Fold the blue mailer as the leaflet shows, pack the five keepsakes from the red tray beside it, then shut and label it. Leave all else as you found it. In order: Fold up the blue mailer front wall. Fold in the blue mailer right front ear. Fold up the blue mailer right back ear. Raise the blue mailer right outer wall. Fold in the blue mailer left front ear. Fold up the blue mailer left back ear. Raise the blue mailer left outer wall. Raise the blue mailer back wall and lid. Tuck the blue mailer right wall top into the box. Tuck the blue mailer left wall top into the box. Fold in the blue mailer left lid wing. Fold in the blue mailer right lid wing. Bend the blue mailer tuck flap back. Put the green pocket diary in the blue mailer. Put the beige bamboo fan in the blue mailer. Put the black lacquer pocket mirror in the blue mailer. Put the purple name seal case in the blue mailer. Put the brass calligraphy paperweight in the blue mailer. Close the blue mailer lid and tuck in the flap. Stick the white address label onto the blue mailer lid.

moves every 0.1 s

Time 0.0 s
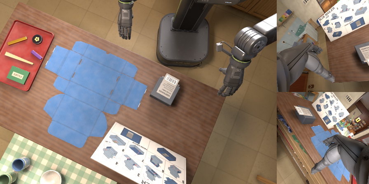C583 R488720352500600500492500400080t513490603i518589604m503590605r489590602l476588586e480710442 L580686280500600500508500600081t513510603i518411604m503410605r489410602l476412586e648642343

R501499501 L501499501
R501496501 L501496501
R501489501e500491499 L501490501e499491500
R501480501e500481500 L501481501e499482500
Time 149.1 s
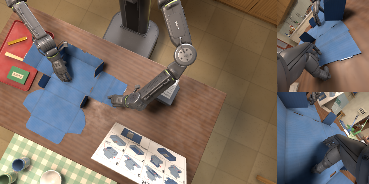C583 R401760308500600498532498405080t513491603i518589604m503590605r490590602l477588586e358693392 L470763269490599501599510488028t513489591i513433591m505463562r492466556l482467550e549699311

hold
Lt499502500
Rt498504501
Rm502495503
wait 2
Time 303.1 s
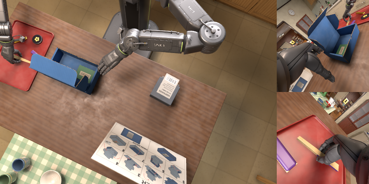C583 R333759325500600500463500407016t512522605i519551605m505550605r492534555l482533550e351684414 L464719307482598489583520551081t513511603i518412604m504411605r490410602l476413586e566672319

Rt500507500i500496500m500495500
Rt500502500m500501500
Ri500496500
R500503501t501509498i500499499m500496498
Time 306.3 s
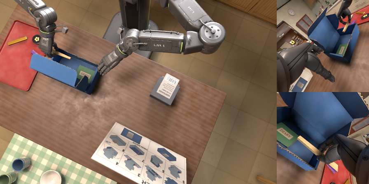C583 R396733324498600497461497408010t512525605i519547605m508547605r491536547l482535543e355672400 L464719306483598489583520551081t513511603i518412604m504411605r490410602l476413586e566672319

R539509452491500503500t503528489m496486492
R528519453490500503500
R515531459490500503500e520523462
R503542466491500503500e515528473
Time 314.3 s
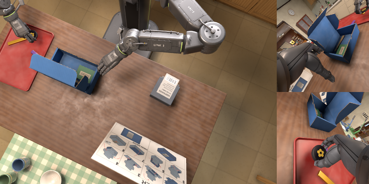C583 R355746354500600500545500411048t513508605i520569605m504568605r492534548l482533544e353684445 L464719307483598489583520551081t513511603i518412604m504411605r490410602l476413586e566672319

R527486483500511500500
R541480474500518500500
R548478470499522500500
R548480470499524500500
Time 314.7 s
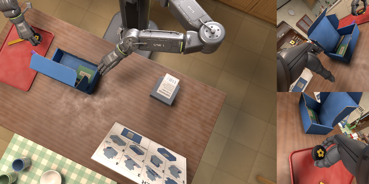C583 R366741347500600501529501404048t513508605i520569605m504568605r492535547l482534543e352683441 L464719307483598489583520551081t513511603i518412604m504411605r490410602l476413586e566672319

R547482471499525500500e495485464
R544485473499525500500
R542488474499524500500t501529494m501487497r499501499l500501500
R541490474499524499500
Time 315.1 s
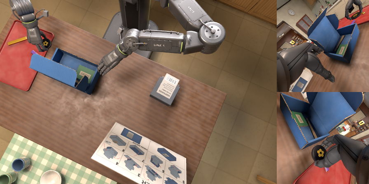C583 R381736338499600501501501400048t512508605i520569605m505568605r492535547l482534543e350678428 L464719307483598489583520551081t513511603i518412604m504411605r490410602l476413586e566672319

R541492473499525499500
R541494469499524499500
R542498462499523500500e518488423
R536510461499519500500e522495427
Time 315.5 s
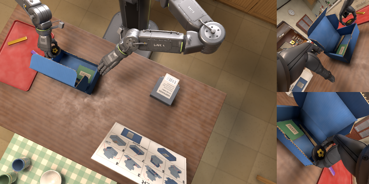C583 R395734327500600501473501404048t511508604i521569605m506568605r491535547l482535543e353674406 L464719307483598489583520551081t513511603i518412604m504411605r490410602l476413586e566672319

R526528465499514500500
R514545474
R504555483t503528494m499486497r500501500l500501499
R499553491499501500500e507529483
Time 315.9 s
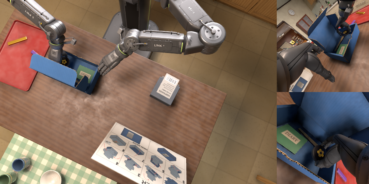C583 R401746316500600501461501408048t511508604i521569605m506568605r491536547l482535543e359679389 L464719306482598489583520551081t513511603i518412604m504411605r490410602l476413586e566672319

R498543497e505522488
R499530500
R499519501
R499510501t502515499i499492500m500493499
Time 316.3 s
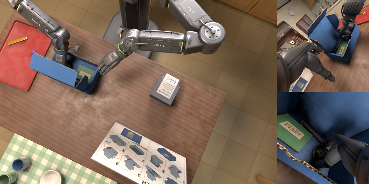C583 R401758315500600500461500408048t512508604i521569605m505568605r491536547l481536542e360685386 L464719306482598489583520551081t513511603i518412604m504411605r490410602l476413586e566672319

R499505502t499500500i500499500m500499500
Rt500499500i500501500m500501500
Rt500499500i500502500m500502500
Rt500499500i500503500m500503500
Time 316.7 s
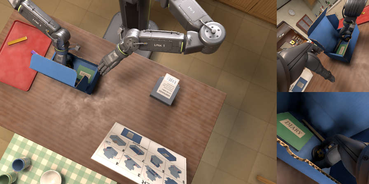C583 R401759315500600500461500408053t512505604i521571605m505570605r491536547l481536542e360686386 L464719307482598489583521551081t513511603i518412604m504411605r490410602l476413586e566672319

Rt500498500i500503500m500503500
Rt500497500i500504500m500505501
Ri500504500
R500494501t500497500m500505501
R500482501i500500499
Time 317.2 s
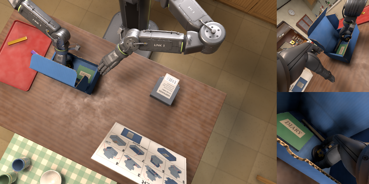C583 R401759315500600500461500408059t512502604i521575605m505573605r491536547l481536542e360685386 L464719307482598489583520551081t513511603i518412604m504411605r490410602l476413586e566672319

R501465503t500500499i500498500m500503500
R502450506t500501500m500499499r500500502l501498502
R500443514t501502500m500498499r500498505l501497503e494469516
R494445523501501500500t501503501m500498500r500499503l500499503
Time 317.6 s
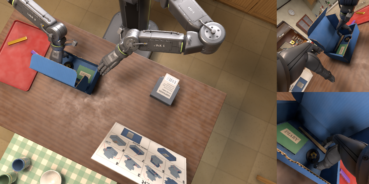C583 R401745317500600499461499408059t512503604i521573605m505574605r491536549l482534544e358678390 L464719306482598489583520551081t513511603i518412604m504411605r490410602l476413586e566672319

R482455532501502500500i499500500r500499505l500499503
R467471537501503500500t500502500r500499504l500500505
R454484536500504500500t500505500i500494500m500495500r500499504
R445492532500505500500t500510500i500488500m500489500
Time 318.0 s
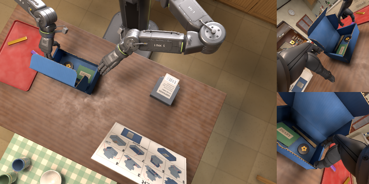C583 R392733327500600499458499409054t513506605i520572605m505572605r491534554l482533549e353674406 L464719307482598490583520551081t513511603i518412604m504411605r490410602l476413586e566672319

R440498525501505500500t500511500i500488500m500488500r500500501e491507554
R438502519501506500500t500510500i500495500m500495500e495508546
R440510508500508500500t500503500i500496500m500495500e498508529
R444521496500510500500t500503500e499508509
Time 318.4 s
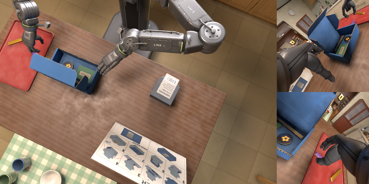C583 R371734334501600500452500412032t513517605i520562605m505562605r491534555l482533550e350676423 L464719307482598489583521551081t513511603i518412604m504411605r490410602l476413586e566672319

R454532489500511501500t500504499i500496499m500496499
R467542488500509501500t500502500i500499500m500499500
R481539492500507501500
R492526496
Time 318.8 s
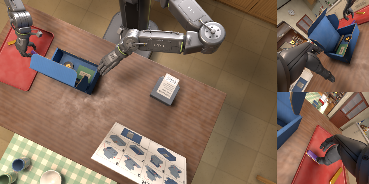C583 R358746330501600500443501418027t513519605i520559605m505559605r491534555l482533550e350680420 L464719306483598489583520551081t513511603i518412604m504411605r490410602l476413586e566672319

hold
hold
hold
hold
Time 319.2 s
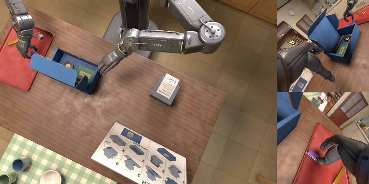C583 R358749330500600500441500419028t513519605i520559605m505559605r491534555l482533550e350681418 L464719307482598489583520551081t513511603i518412604m504411605r490410602l476413586e566672319

R500505501500504500500
R499511503500509500500
R499516504500513500500
R499517504500513500500
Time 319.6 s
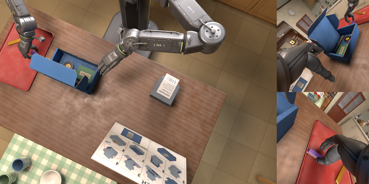C583 R357753331500600500433500425028t513519605i520559605m505559605r491534555l482533550e350682417 L464719307483598489583520551081t513511603i518412604m504411605r490410602l476413586e566672319

R500518503500509501500
R500517502
R500514501500502500500
R500510501
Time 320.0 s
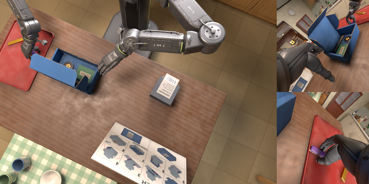C583 R357758331500600500429500430028t513519605i520559605m505559605r491534555l482533550e351685414 L464719307483598489583520551081t513511603i518412604m504411605r490410602l476413586e566672319

R501505501
hold
hold
Rt500503500i500497500m500497500
Rt500505500i500495500m500495500
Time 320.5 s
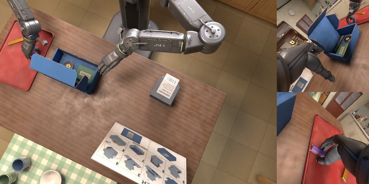C583 R357759331500600500429500430026t512520605i520559605m505558605r491534555l482533550e351685414 L464719307482598489583520551081t513511603i518412604m504411605r490410602l476413586e566672319

Ri500495500m500495500
Rt500506500i500494500m500495500
Rt501506500i500494500m500495500
Rt501507500i500494500m500495500
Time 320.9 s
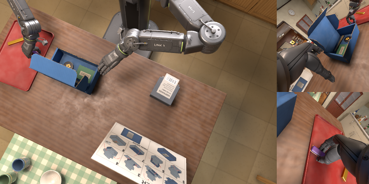C583 R357759331501600500429501430018t512521605i520552606m505553606r491534555l482533550e351685414 L464719307482598489583521551081t513511603i518412604m504411605r490410602l476413586e566672319

Ri500494500m500494500
Rt501510498i499497499m500497499
Rt502520493i498493497m500494496r500500498l501500498
Rt503530488i498489495m499490494
